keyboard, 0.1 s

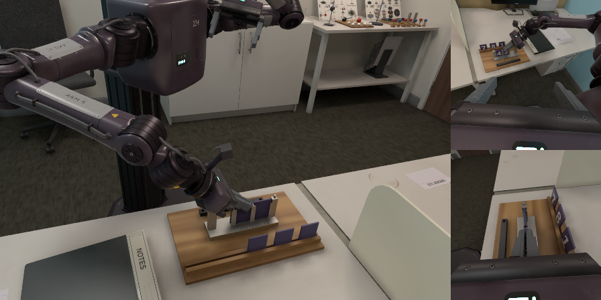R 72 495 547, 73 63 26, 33 1 -94, 3. L 34 221 913, -21 61 -76, -98 -13 17, 110. Base. Camera 575, 3 54 84, 100 -6 0

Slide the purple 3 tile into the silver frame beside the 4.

R> z27
